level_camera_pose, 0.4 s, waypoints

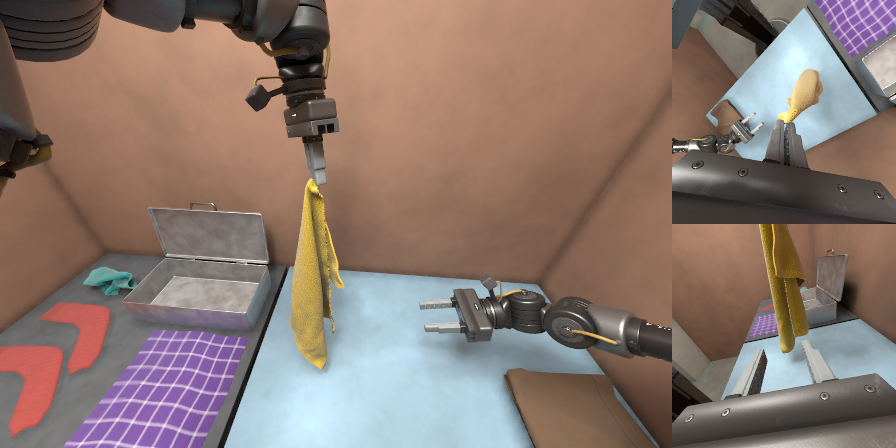R 218 509 353, -97 22 9, 9 0 100, 50. L -32 180 410, 13 97 -21, -50 25 83, 3. Base. Head 6 34. Camera 1641, 0 57 82, 100 0 0
R555627338403522509509500600050 L492545353513597479450525583003 B500500500 E500500

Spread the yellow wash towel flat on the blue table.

L492550352513597479450525583006
